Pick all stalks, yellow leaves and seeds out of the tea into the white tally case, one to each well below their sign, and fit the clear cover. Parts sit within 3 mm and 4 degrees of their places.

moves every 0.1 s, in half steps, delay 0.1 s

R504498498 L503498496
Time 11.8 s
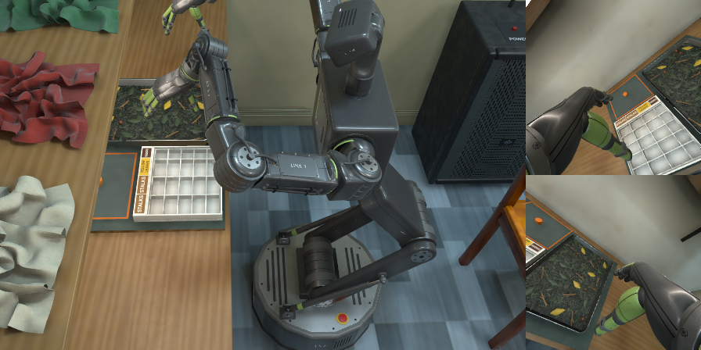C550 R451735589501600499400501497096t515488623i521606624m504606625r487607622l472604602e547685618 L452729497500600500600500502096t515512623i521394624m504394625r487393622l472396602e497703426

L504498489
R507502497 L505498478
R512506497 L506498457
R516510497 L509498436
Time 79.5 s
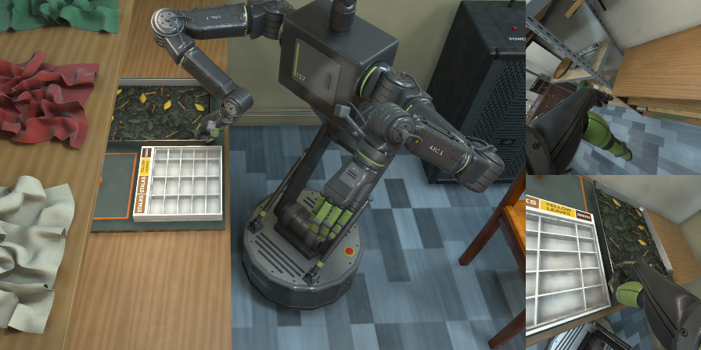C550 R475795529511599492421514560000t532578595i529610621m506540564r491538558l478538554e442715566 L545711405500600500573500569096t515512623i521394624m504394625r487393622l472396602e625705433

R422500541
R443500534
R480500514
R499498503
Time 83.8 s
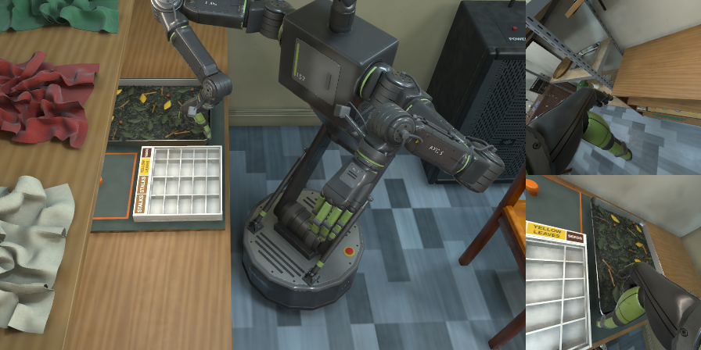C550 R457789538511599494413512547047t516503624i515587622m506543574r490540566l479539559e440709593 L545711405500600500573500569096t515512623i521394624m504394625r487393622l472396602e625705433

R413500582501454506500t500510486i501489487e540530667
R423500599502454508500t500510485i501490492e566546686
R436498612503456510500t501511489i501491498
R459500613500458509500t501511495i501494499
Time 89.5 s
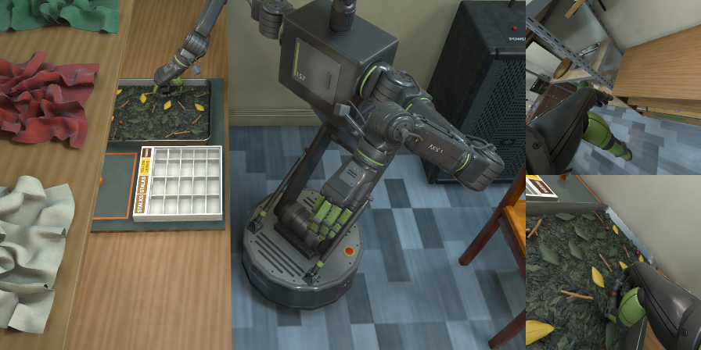C550 R432801587499600500405499469003t517533606i518558608m507544569r490541562l479540556e486720657 L544711406500600500573500569096t515512623i521394624m504394625r487393622l472396602e625705433

R497482490
R495468476
R490460452499502498500
R488462424501502497500
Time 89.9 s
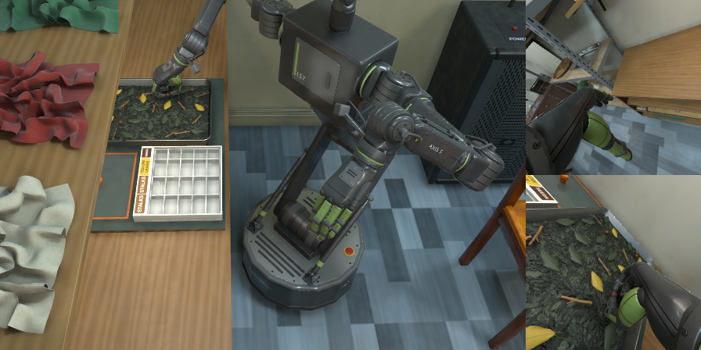C550 R431797583499600500405499470003t517533606i518558608m507543569r490541561l479540555e482720655 L544711406500600500573500569096t515512623i521394624m504394625r487393622l472396602e625705433

R495476396501502497500
R505490376500504496500
R525496362500504496500
R549498357500504496500e380488351
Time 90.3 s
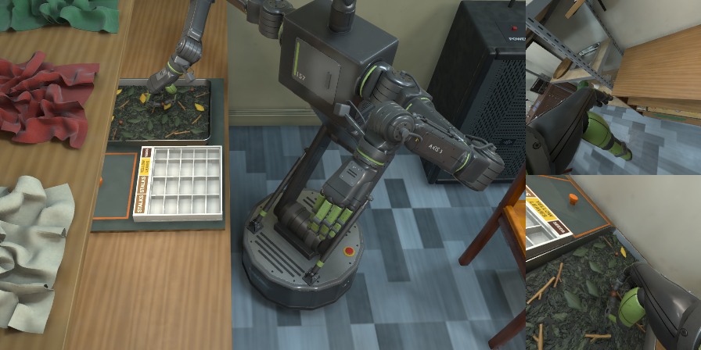C550 R431793559502600500404502472003t517533606i518558608m507543569r490541561l479540555e458719636 L544711406500600500573500569096t515512623i521394624m504394625r487393622l472396602e625705433

R577498364500504496500
R598496376501504497500
R616498396500502496500
R622498417500502496500
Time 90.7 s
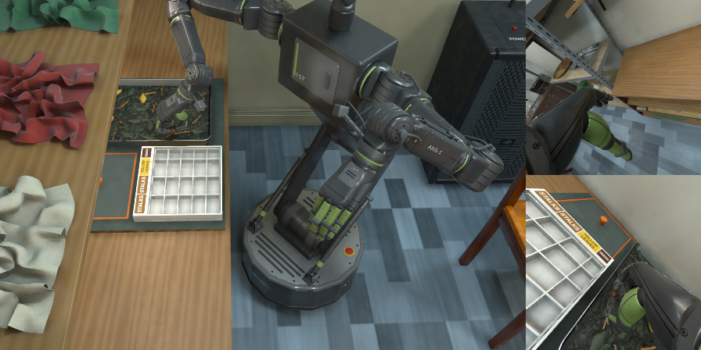C550 R449793531505600500403505475003t517533606i518558608m507543569r490541561l479540555e441719600 L544711405500600500573500569096t515512623i521394624m504394625r487393622l472396602e625705433

R611502445500502496500e489518366
R593508467498502496500e501522395
R567512482498502496500e504520429
R539510493
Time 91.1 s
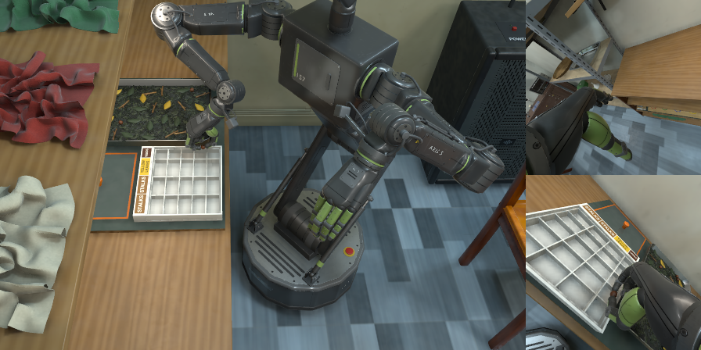C550 R471794519508600500403508476003t517533606i518558608m507543569r490541561l479540555e440723576 L545711405500600500573500569096t515512623i521394624m504394625r487393622l472396602e625705433

R517506499
hold
R499498503
hold
